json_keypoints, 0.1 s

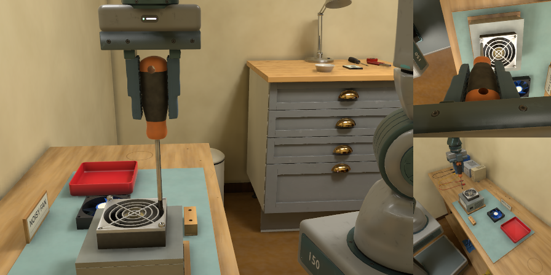R 430 -43 292, -1 -3 -100, 97 -23 0, 32. Camera 504 438 408, -27 -91 -30, -96 28 0
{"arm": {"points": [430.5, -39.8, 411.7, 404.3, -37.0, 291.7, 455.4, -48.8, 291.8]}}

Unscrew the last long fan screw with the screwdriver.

{"arm": {"points": [430.4, -40.6, 411.3, 409.0, -38.8, 291.4, 450.5, -48.3, 291.4]}}
